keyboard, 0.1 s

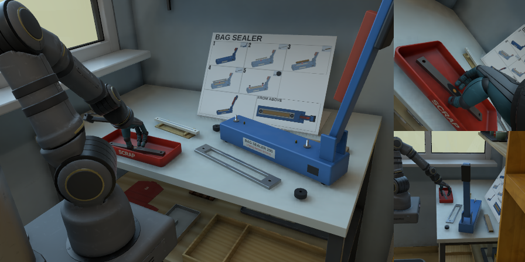R -213 467 892, 0 100 0, 44 0 90, 28, tips 12 19 104, 17 59 105, 3 59 105. Base. Camera 484, -3 43 90, 100 7 0

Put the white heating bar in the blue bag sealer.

> r10
